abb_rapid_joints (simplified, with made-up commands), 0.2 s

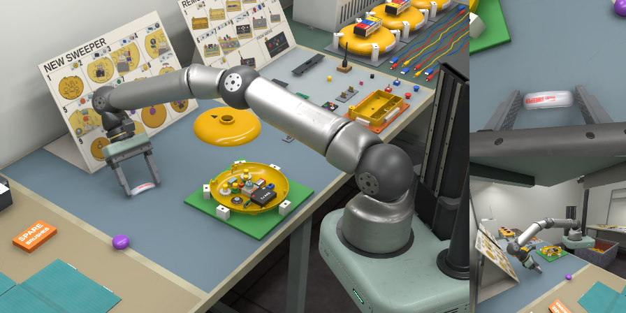R joints 66 77 41 45 -19 101 -143, 444 -421 16, -16 62 -77, 97 25 0, 73. Torso joints 486. Base. Camera 764 989 1112, -30 -76 -58, -93 37 0
MoveAbsJ [66.0,77.3,41.3,44.8,-19.3,100.8,-143.1], v10, fine, tool0;
g_MoveTo 72.7;
Set_torso [486.0];
Set_base [0.0,0.0,0.0];

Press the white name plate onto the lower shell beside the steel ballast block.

MoveAbsJ [66.1,76.4,41.4,45.1,-18.9,101.4,-142.9], v60, fine, tool0;
g_MoveTo 70.0;
